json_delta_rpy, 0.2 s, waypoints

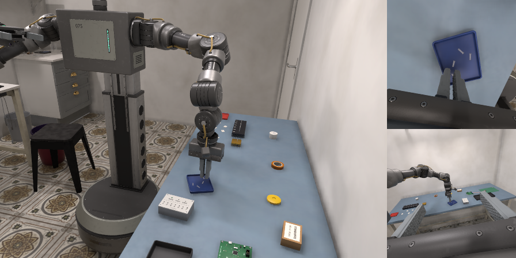R 434 -71 439, 16 98 -7, 98 -15 11, 110. L 482 609 30, 0 0 -100, -10 -100 0, 7. Camera 1260 738 549, -89 -20 -40, -24 97 4

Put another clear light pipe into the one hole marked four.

{"right": {"position": {"x": 0.9, "y": -0.7, "z": -0.5}}, "left": {"position": {"x": 15.3, "y": -1.9, "z": -1.9}, "rotation": {"roll": 0.2, "pitch": 0.4, "yaw": 2.3}, "grip": 0.08}}
